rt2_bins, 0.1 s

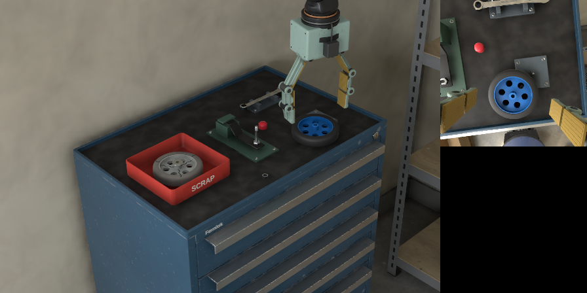R 858 -7 80, 0 0 -100, -27 -96 0, 143. Camera -209 1211 1001, 65 -54 -54, -66 -75 -3

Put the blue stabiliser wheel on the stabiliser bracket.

0 128 129 123 124 125 128 52
